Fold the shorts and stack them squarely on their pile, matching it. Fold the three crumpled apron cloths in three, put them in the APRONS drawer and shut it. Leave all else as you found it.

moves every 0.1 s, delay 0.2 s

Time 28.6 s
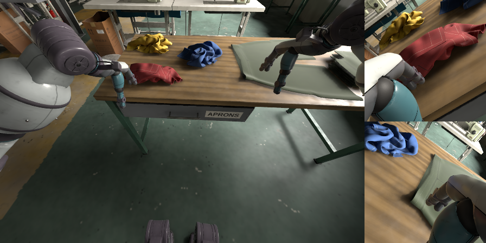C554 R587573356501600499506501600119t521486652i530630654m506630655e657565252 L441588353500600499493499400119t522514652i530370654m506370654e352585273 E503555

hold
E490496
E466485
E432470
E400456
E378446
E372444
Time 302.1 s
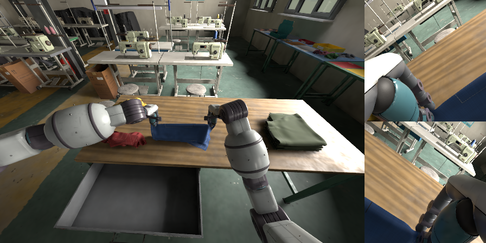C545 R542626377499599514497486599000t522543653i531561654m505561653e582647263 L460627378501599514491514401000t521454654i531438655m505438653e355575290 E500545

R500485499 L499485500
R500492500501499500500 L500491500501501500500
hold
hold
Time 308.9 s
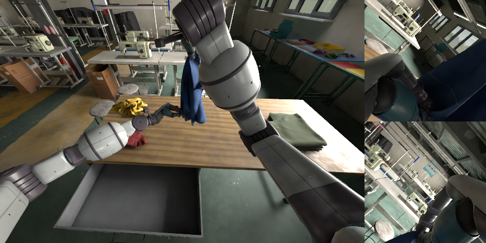C545 R509536388519582554488447584000t522543653i531561654m505560653e573593323 L499619389598517497497500400000t520454653i531439655m505438653e366603283 E500545

hold
hold
hold
Lt505471487i498517492m501504497
Lt503494496i499495499m501489500
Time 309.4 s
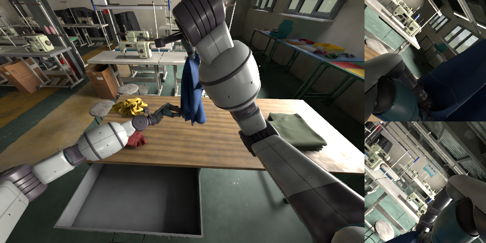C545 R509536388519582554488447584000t522543653i531561654m505560653e573593323 L499619389598517497497500400000t520454653i531439655m505438653e366603283 E500545

Lt502515500i501477500m501479501
Lt503519500i503475500m501482500
Lt501521502i501478500m500483501
Lt500509501i500491500m500492501
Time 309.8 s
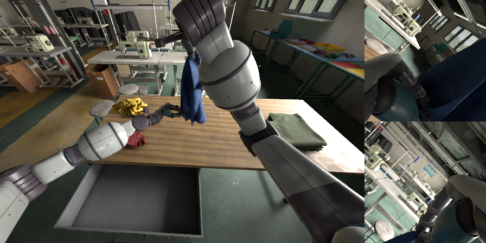C545 R509536388519582554488447584000t522543653i531561654m505560653e573593323 L499619389598517497497500400014t521459652i529425654m506423654e366603283 E500545

Lt500502500i500498500
hold
Li500501500
hold
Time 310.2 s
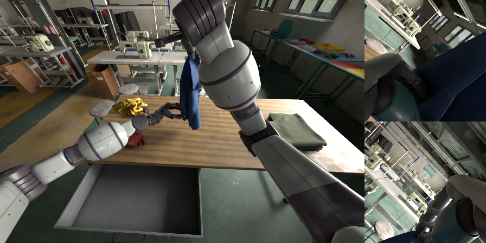C545 R509536388519582554488447584000t522543653i531561654m505560653e573593323 L499619389598517497497500400041t521473653i530411654m506412655e366603283 E500545

hold
hold
hold
hold
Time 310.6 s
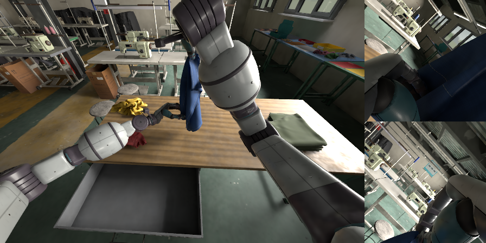C545 R509536388519582554488447584000t522543653i531561654m505560653e573593323 L499619389598517497497500400040t521472653i530412654m506412655e366603283 E500545

hold
hold
hold
hold
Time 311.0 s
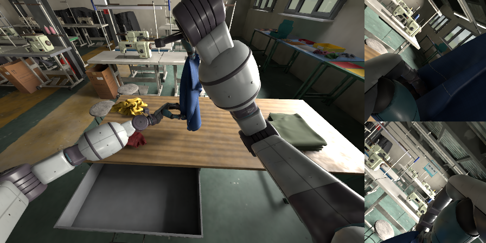C545 R509536388519582554488447584000t522543653i531561654m505560653e573593323 L499619389598517497497500400040t521472653i530412654m506412655e366603283 E500545

hold
hold
hold
hold
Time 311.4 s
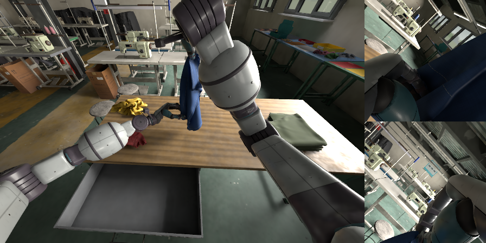C545 R509536388519582554488447584000t522543653i531561654m505560653e573593323 L499619389598517497497500400040t521472653i530412654m506412655e366603283 E500545

hold
hold
hold
hold
